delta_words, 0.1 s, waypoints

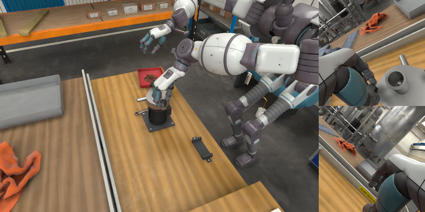R -49 571 1078, -44 89 -9, -75 -43 -51, 43, tips 21 26 153, 30 89 155, 6 90 155. L 29 627 712, 1 100 -2, 80 0 60, 19, tips 22 -38 153, 30 -77 154, 5 -77 154. Base. Camera 1528, 1 68 73, 100 -2 0

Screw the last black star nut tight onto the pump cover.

R right 0 tipaway 0 open 1t500500500i500501500m500501500 L near 1 tipaway 1 cw 23 close 14t503469489i499519493m501510496 B501500500
